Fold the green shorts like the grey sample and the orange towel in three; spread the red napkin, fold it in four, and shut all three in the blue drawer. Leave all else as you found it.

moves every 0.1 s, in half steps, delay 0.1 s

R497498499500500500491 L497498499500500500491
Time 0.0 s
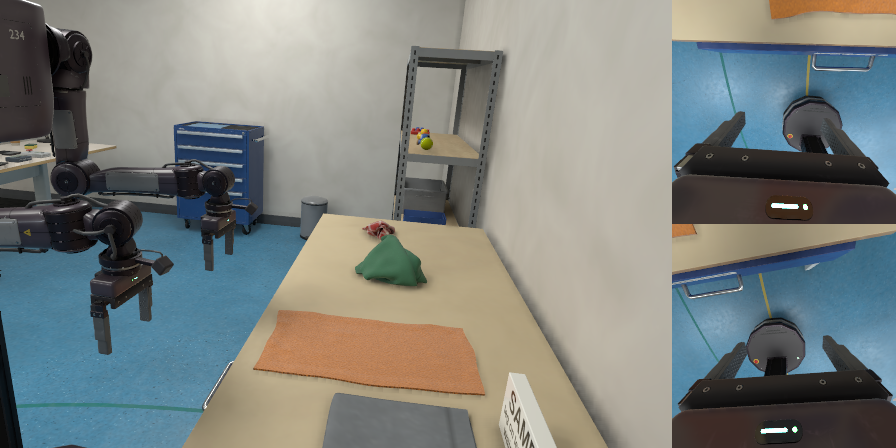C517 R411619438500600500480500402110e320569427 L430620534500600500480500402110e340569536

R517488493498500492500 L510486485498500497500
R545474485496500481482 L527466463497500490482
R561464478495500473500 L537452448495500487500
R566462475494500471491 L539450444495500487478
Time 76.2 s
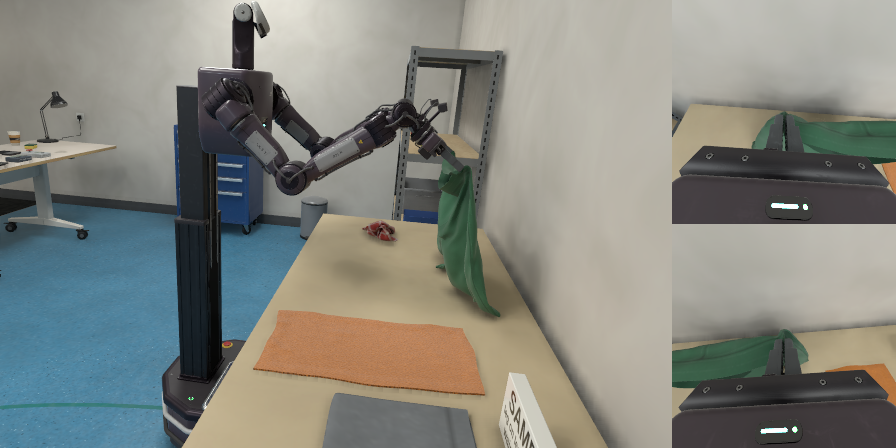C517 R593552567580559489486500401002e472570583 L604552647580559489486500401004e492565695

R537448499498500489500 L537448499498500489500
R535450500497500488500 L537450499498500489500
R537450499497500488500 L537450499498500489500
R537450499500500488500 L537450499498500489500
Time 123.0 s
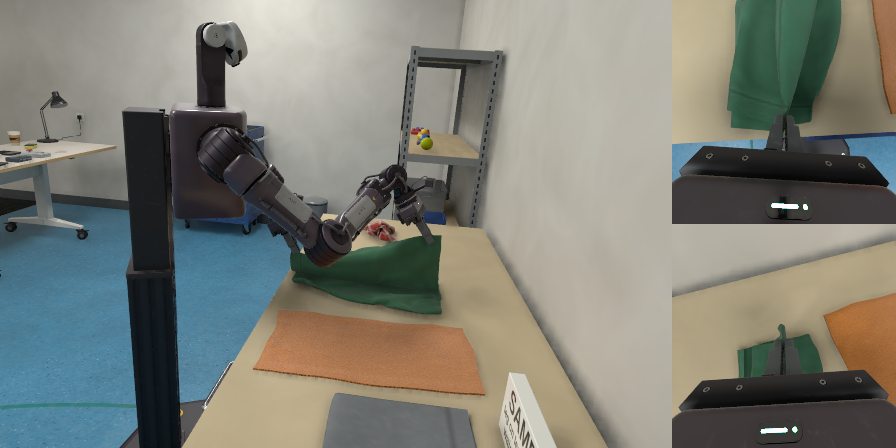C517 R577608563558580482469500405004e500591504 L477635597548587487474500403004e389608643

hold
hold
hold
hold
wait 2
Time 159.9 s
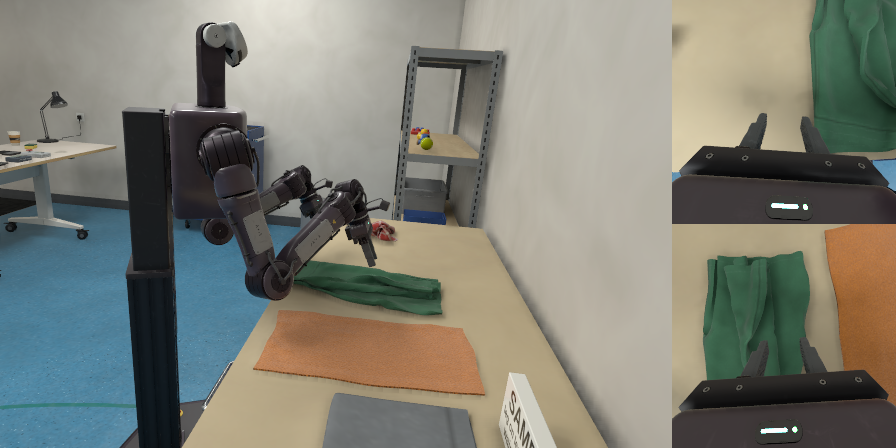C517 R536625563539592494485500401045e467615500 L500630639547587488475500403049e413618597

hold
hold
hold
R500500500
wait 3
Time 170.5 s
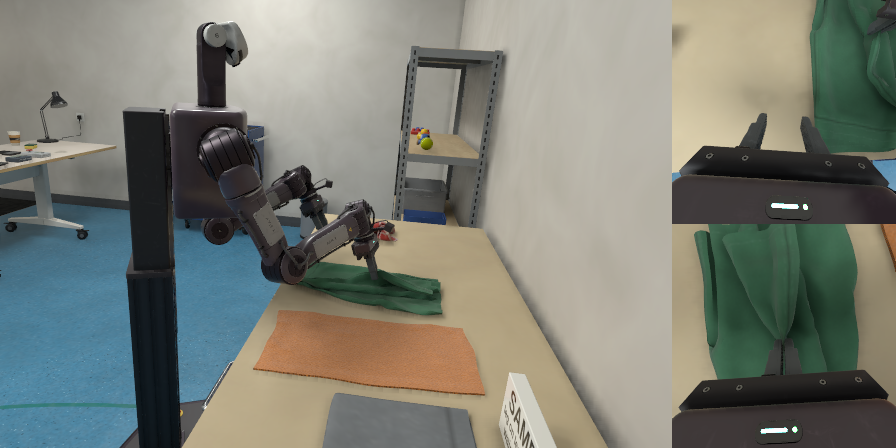C517 R541645580533594490471500404004e474611513 L500630639547587488475500403049e413618597

R494484474
R494492474505500497500
R494496474514498496500
R493500472519496496500
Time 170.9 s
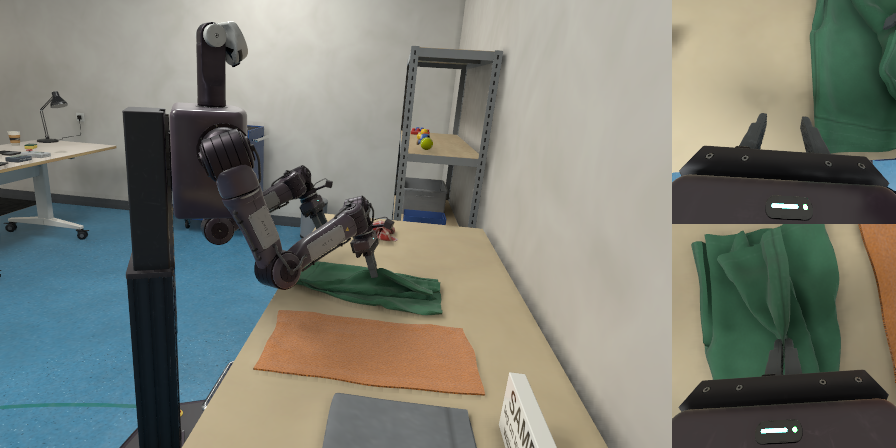C517 R539641574533594492471502404003e470613510 L500630639547587488475500403049e413618597

R492502470519496496500
R493502469520498498500
R494502471520498498500
R493504472519496496500
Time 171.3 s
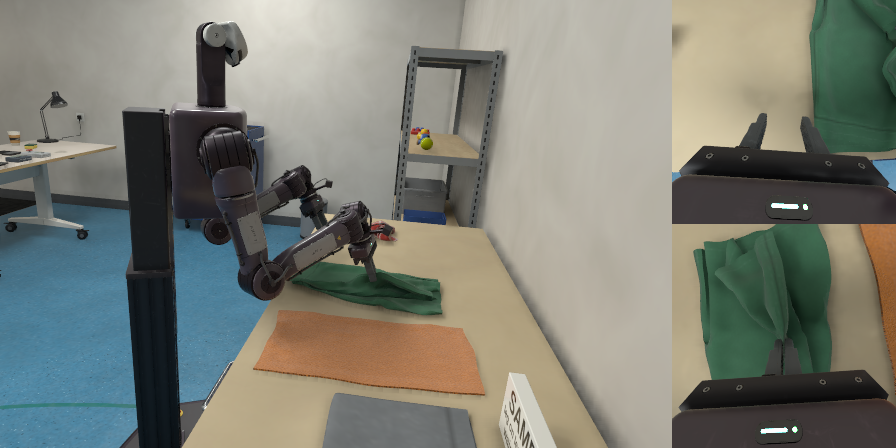C517 R538642568535593506473517405003e461617503 L500630639547587488474500403049e413618597

R494504474519496496500
R494504474519496496500
R495504475519496493500
R494506478519494493500
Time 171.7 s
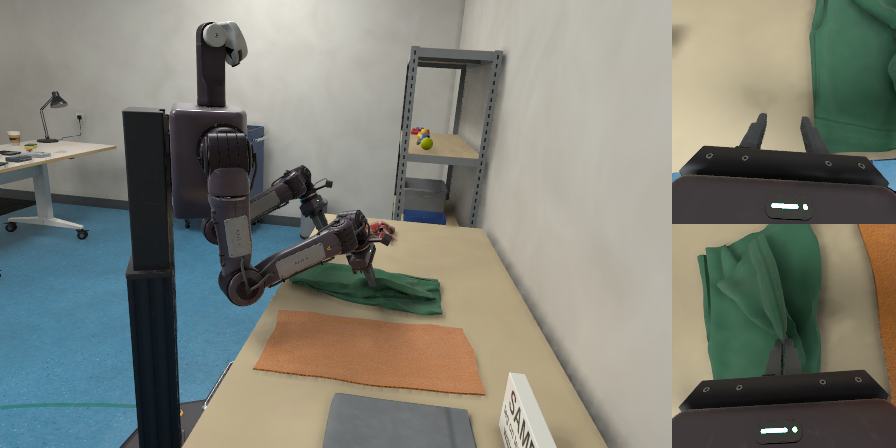C517 R537643562537590521477531408003e449618500 L500630639547587488475500403049e413618597

R494510478518494494500
R494514478518494494500e463500503
R494514478519494493500e467500503
R495514480520494495500e470498504
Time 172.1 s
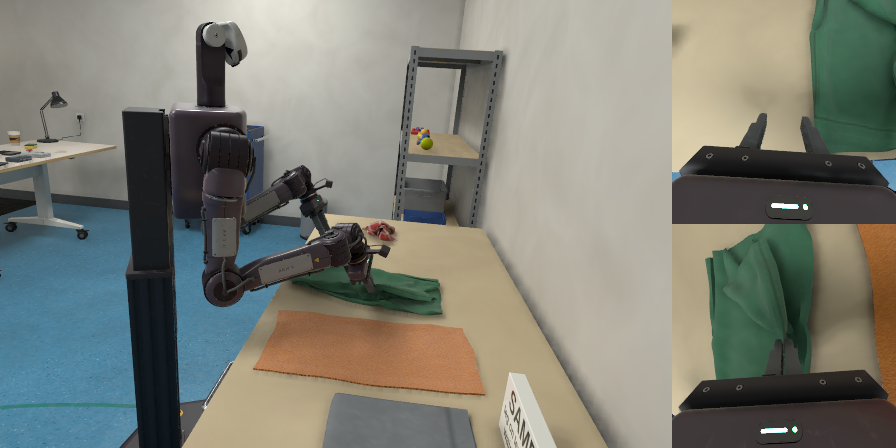C517 R536645557540585535483545412003e439619500 L500630639547587488475500403049e413618597

R493516481519494496500e475496501
R495512487512496497500e486498499
hold
hold
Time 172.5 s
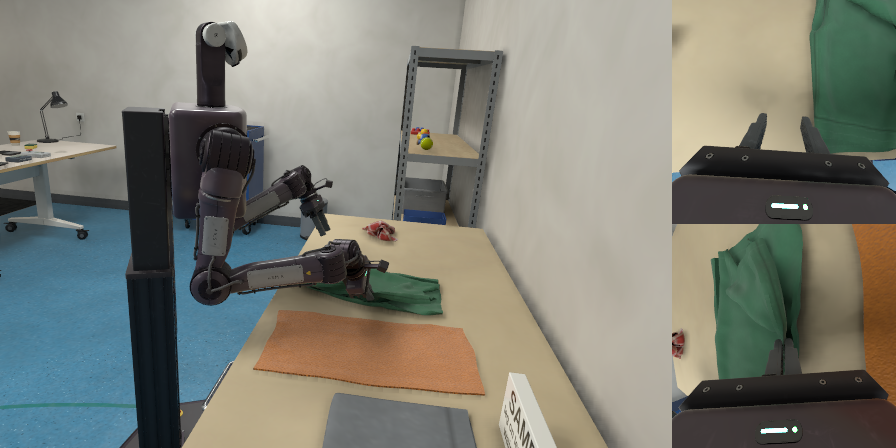C517 R535649553541578547488556418003e433618500 L500630639547587488475500403049e413618597

hold
hold
hold
hold
R497502490
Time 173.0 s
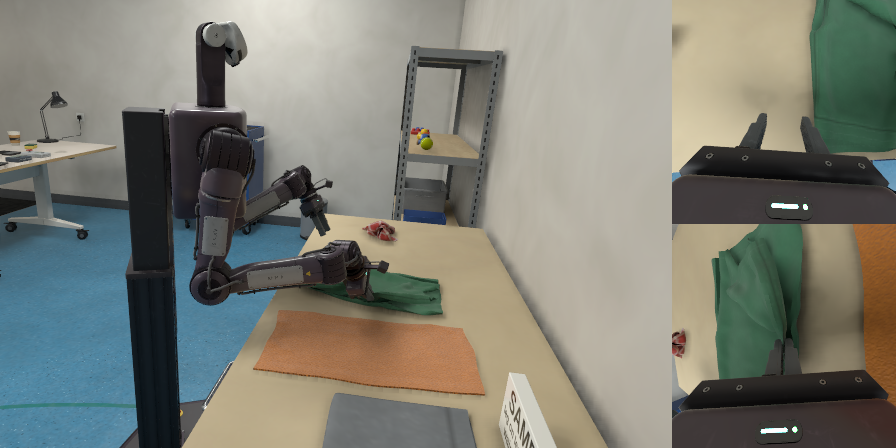C517 R535649553541578547488556418003e433618500 L500630639547587488475500403049e413618597

R495506484499502498510
R496506486501502497507
hold
R499498498500500500500
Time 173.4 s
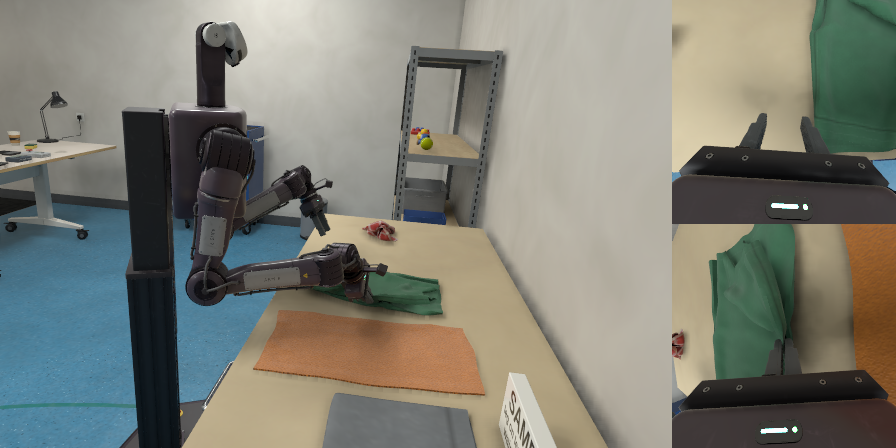C517 R535650551543577547488557418003e432618499 L500630639547587488475500403049e413618597

hold
hold
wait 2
R498500501500500500509
hold
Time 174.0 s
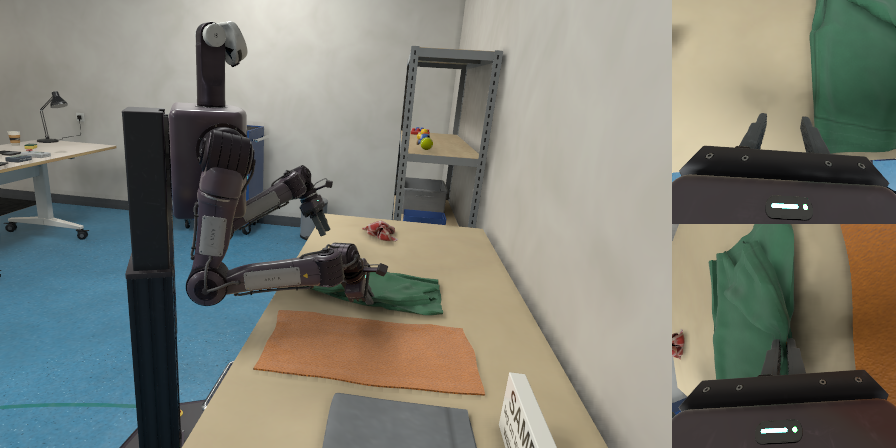C517 R535650551542577547488556418009e432618499 L500630639547587488475500403049e413618597

hold
hold
R499498498500500500509
hold
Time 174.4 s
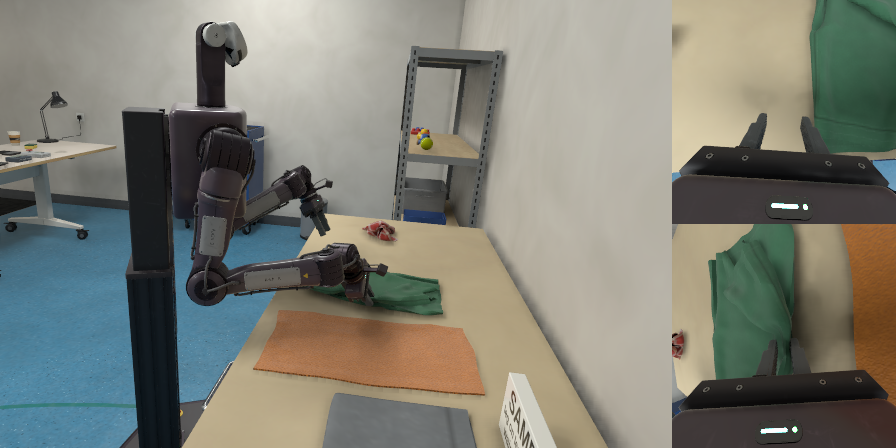C517 R535650551542578547488556418025e432618499 L500630639547587488475500403049e413618597

R496496498500500500503
R495486487
R494476474500500500503
R494466466
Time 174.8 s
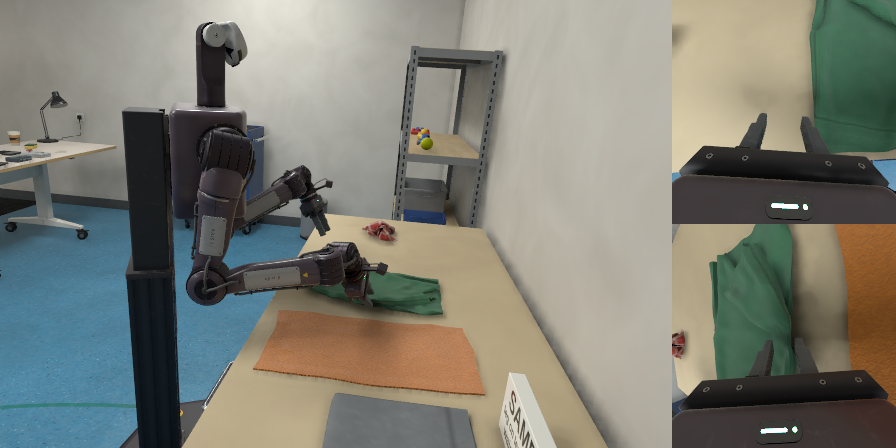C517 R534648549542578547488556418034e432618499 L500630639547587488475500403049e413618597

R495462468
R499468479488500500500
R507474491479500501504
R514478496475502501500
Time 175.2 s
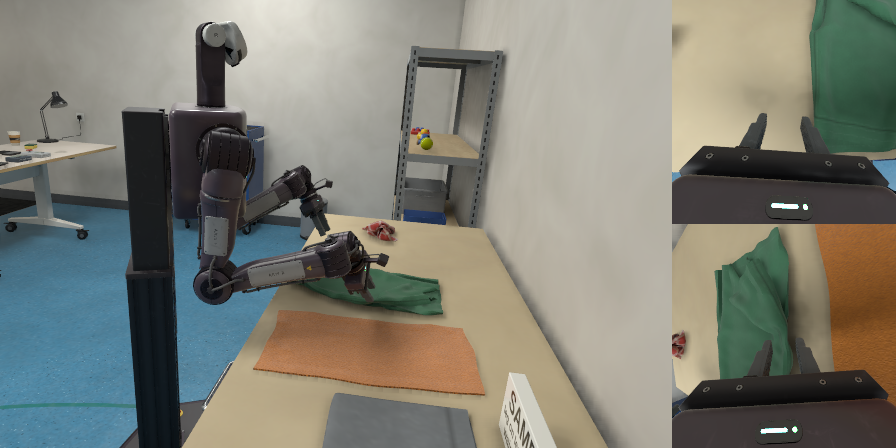C517 R534641543542580542488552415038e436619502 L500630639547587488475500403049e413618597

R522480498472502500500e552498553
R529480502472502500500e545492576
R535478508474502499504e541492555
R539478512474502499500e548494511
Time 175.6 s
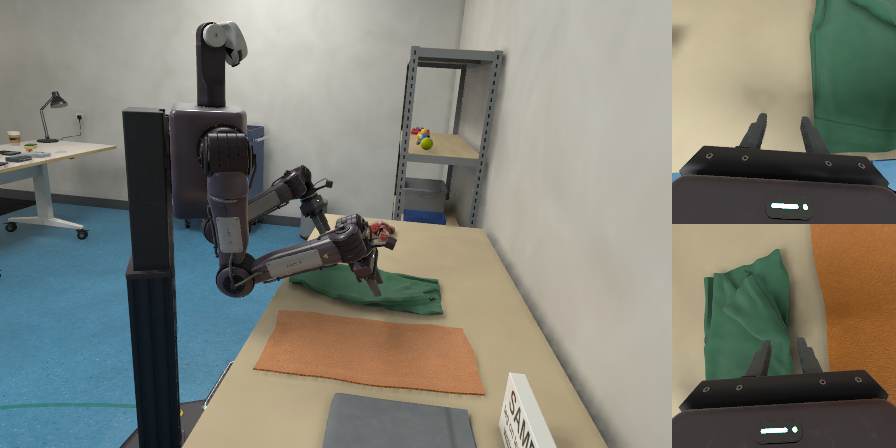C517 R540636543543587525486534407042e446618512 L500630639547587488475500403049e413618597

R546478515474500499503e562494482
R553482520474500499500e576490467
R557486527474502499500e587482470
R562486535474502499500e601468482
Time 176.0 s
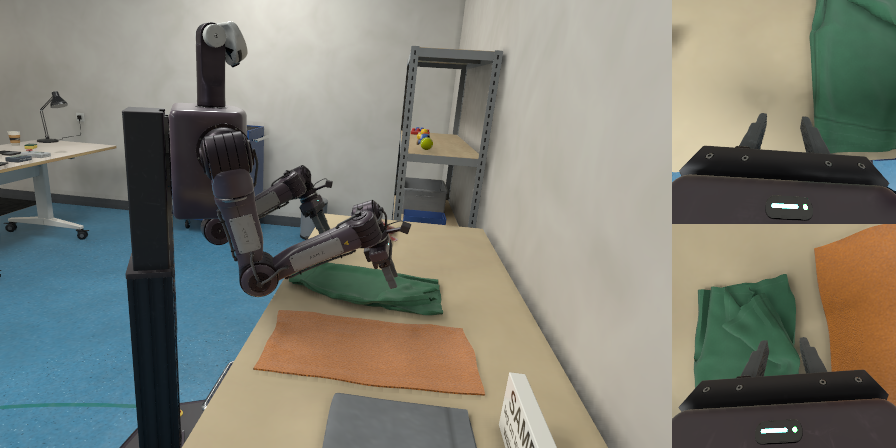C517 R551633547543590506486514402045e459616511 L500630639547587488475500403049e413618597

R563486540477502500500e598458493
R538490524486500499500e562470498
R509496507496500498503
R496498500502500499500
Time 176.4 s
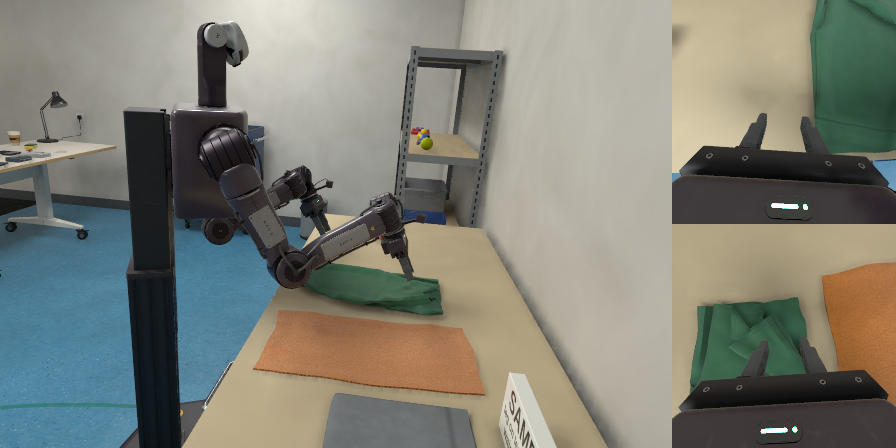C517 R562631554543590493485499401045e478610509 L500630639547587488475500403049e413618597

hold
hold
R500498500
hold
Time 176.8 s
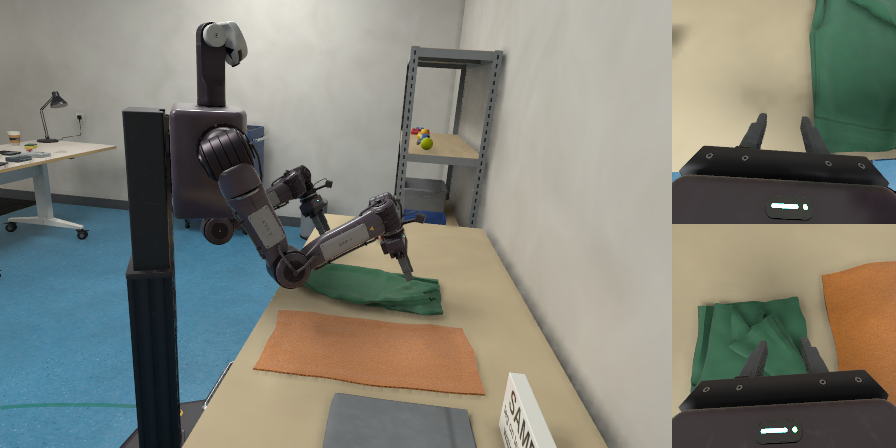C517 R562631554543590493485500401048e478610509 L500630639547587488475500403049e413618597

hold
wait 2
R508510502500488500500
R518522503499474503500
R522526501500470504500
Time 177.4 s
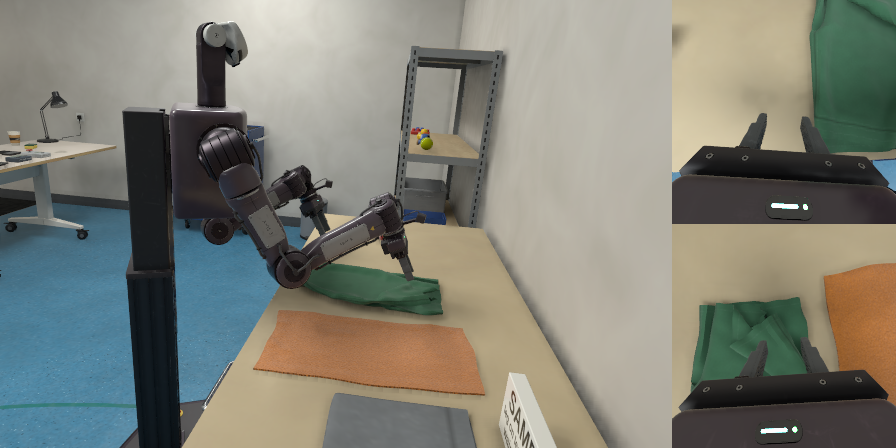C517 R563631554543590495488500401048e478609508 L500630639547587488475500403049e413618597

R520526502500472504500
R516524504499472503500
R512524505499470503500
R508524502501470502500
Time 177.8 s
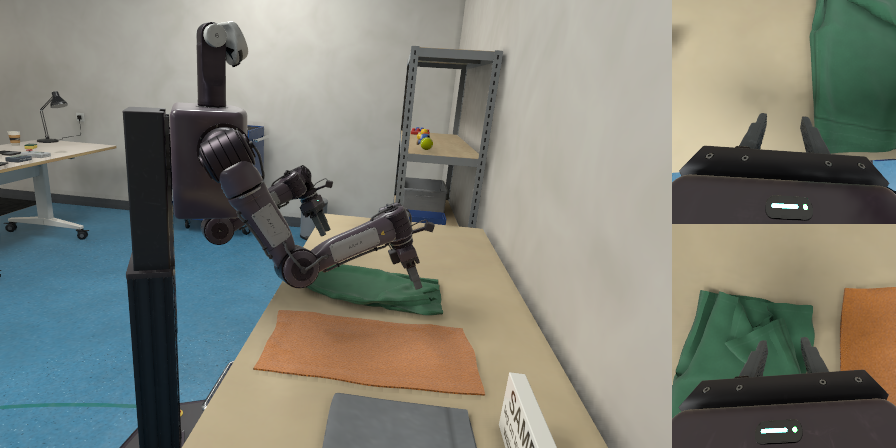C517 R568638555541591504511499401048e483607504 L500630639547587488475500403049e413618597

R505524501502472503500
R503524501501484502500
R503524501
R500526500
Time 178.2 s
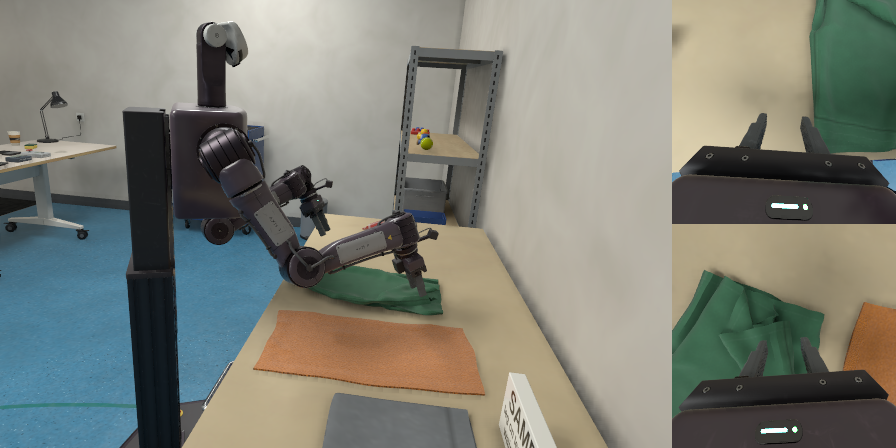C517 R570644555537592511529500404048e486605498 L500630639547587488475500403049e413618597

R499524498500500500500
R499526498
R499524498
R497514499
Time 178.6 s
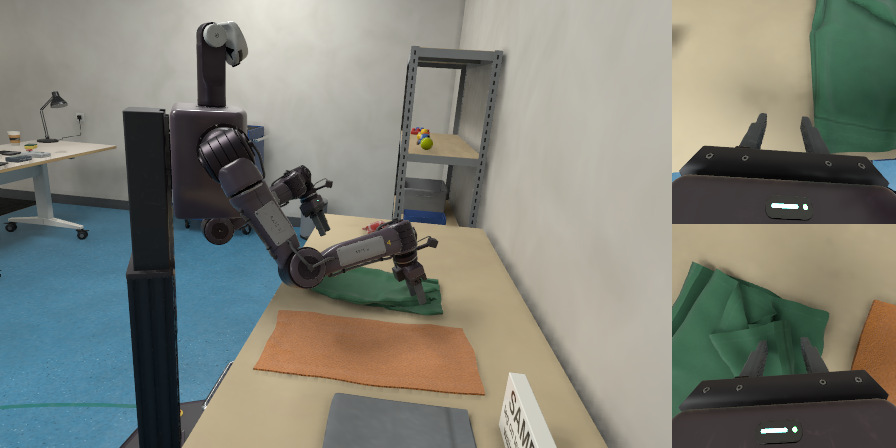C517 R570650555537592511529500404048e486604495 L500630639547587488475500403049e413618597

hold
R498498501500500500497
hold
hold
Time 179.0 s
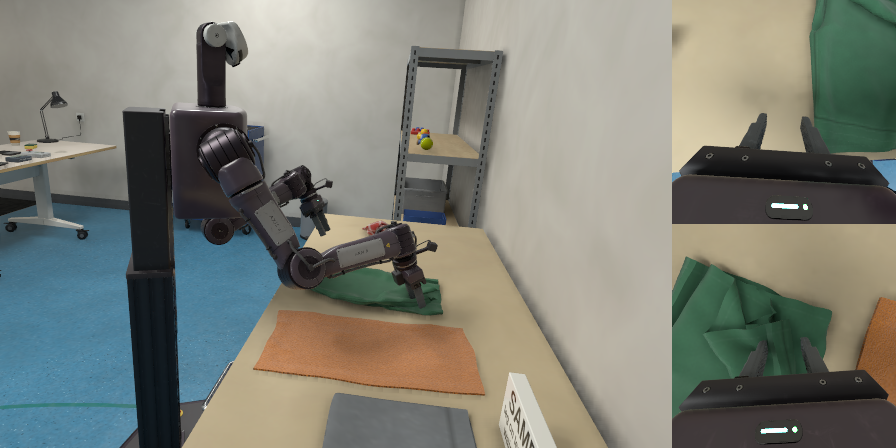C517 R570652555537592511529500404048e486604494 L500630639547587488475500403049e413618597

hold
hold
hold
R497498499500500500490
hold
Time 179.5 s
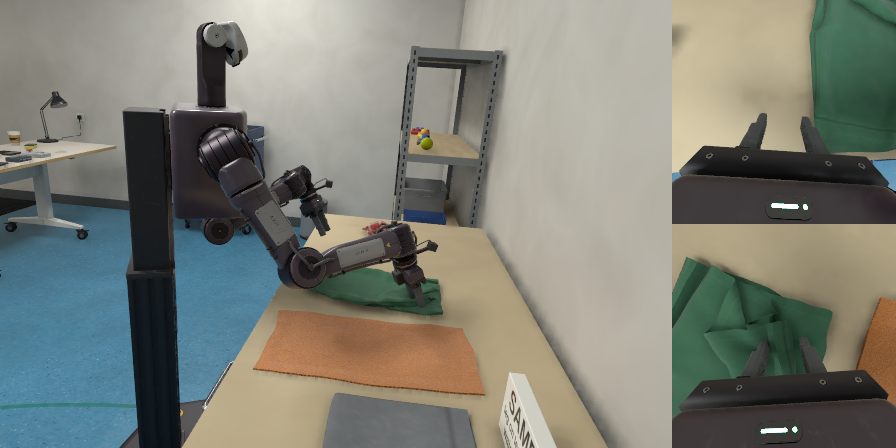C517 R570652555537592511529500404038e486604494 L500630639547587488475500403049e413618597

hold
hold
R499498498500500500490
hold
R497498499500500500497
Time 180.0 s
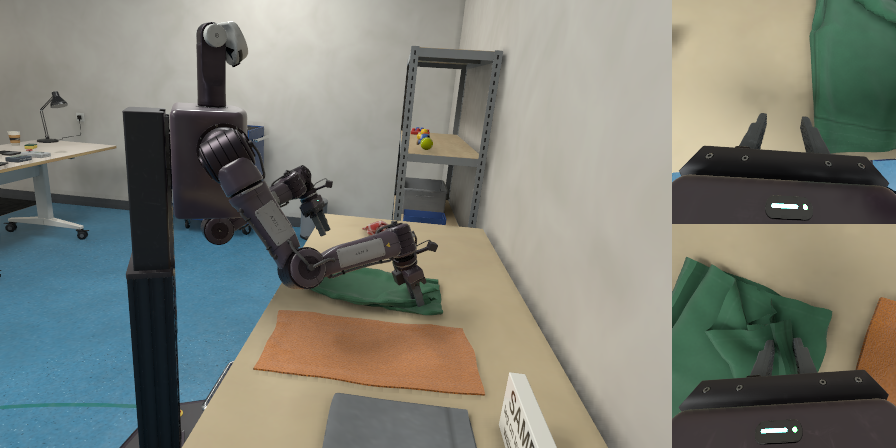C517 R570652555537592511529500404025e486604494 L500630639547587488475500403049e413618597

hold
hold
hold
R498498501499500498490
hold
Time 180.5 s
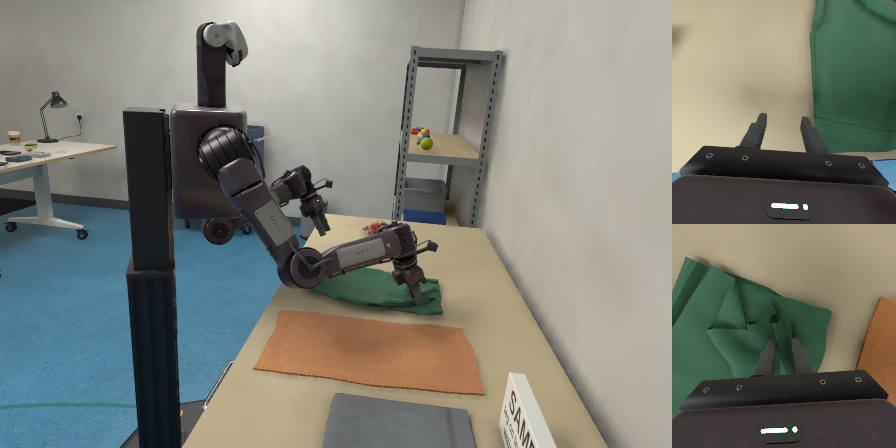C517 R570652555537592511529500404022e486604494 L500630639547587488475500403049e413618597

R499498498500500500500
hold
R498498501500500500494
R498498501500500500494
